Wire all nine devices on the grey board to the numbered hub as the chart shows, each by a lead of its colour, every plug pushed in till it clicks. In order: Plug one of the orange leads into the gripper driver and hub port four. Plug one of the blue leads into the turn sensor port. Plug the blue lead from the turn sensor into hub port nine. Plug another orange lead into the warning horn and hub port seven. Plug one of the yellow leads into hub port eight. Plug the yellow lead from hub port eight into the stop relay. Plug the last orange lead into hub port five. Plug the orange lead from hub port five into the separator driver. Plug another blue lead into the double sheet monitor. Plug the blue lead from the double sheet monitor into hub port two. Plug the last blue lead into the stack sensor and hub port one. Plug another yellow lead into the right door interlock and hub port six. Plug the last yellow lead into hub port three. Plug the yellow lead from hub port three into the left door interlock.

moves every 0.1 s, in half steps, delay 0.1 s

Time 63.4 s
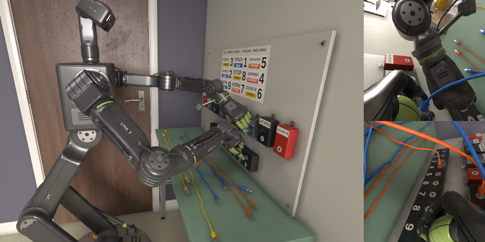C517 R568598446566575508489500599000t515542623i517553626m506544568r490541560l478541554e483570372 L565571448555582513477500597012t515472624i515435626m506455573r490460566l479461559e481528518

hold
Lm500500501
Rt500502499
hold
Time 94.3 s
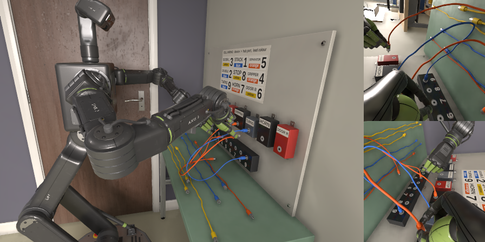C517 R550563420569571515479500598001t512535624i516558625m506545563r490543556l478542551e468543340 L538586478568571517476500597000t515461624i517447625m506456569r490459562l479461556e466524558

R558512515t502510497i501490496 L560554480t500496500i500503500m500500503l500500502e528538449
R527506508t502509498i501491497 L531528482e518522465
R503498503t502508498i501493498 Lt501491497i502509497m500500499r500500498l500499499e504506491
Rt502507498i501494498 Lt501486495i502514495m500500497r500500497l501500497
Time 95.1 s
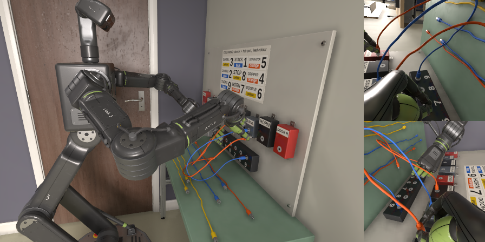C517 R560565422569570516478500597002t513534624i516558625m506545564r490542557l479541552e477548348 L549595474569571516476500597000t515459624i520450625m506456571r490460562l479461556e471532549

Li500514494m500500497r500500497l500500498
Lt502483495m500500497l500500498
Lm501500497r500499497l500499498
Li502513495m501500497l500499498
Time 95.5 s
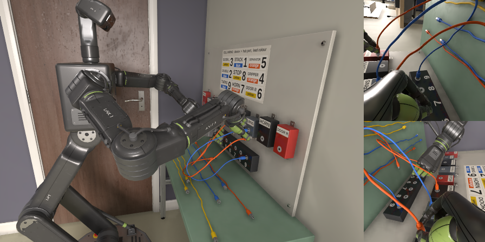C517 R560565422569571516478500597002t513534624i516558625m506545565r490542558l478541553e476548348 L549595474569571516476500597000t514460625i519452625m506456567r490460559l479461553e471532549

Lt503482494m500500497r500499498
Lt504484495m500499498r500499499l500499499
Lr500499499l500499499
Lm500499499r500499499l500499499
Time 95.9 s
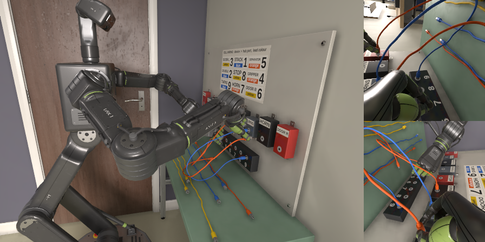C517 R560565422569571516478500597002t513534624i516558625m506545566r490542558l478541553e476548348 L549595474569571516476500597000t511454624i521455624m507456564r490459557l478459552e471532549

Lr500499499
Lr499499499l500499500
Lr499499499
hold
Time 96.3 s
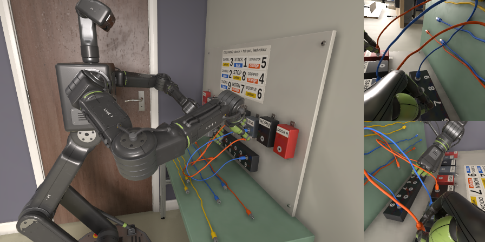C517 R560565422569571516478500597002t513534624i516558625m506545566r490542558l478541553e476548348 L549595474569571516476500597000t511454624i521455624m506455563r490458556l478458551e471532549

Lr500499500
hold
hold
hold
hold
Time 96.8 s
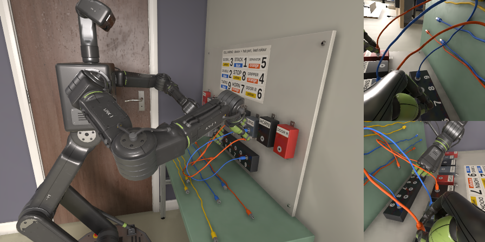C517 R560565422569571516478500597002t513534624i516558625m506545566r490542558l478541553e476548348 L549595474569571516476500597000t511454624i521455624m506455563r490457556l478458551e471532549

hold
hold
Rt500506498
hold
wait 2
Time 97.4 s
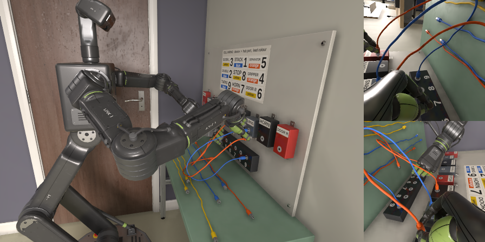C517 R560565422569571516478500597002t513534624i516558625m506545566r490542558l478541553e476548348 L549595474569571516476500597000t511454624i521455624m506455563r490457556l478458551e471532549

hold
hold
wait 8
Rt502506499
hold
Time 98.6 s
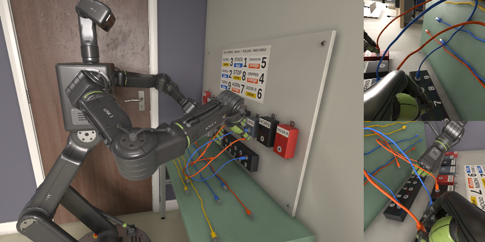C517 R560565422569571516478500597002t512534624i516558625m506545566r490542558l478541553e476548348 L549595474569571516476500597000t511454624i521455624m506455563r490457556l478458551e471532549

hold
hold
hold
hold
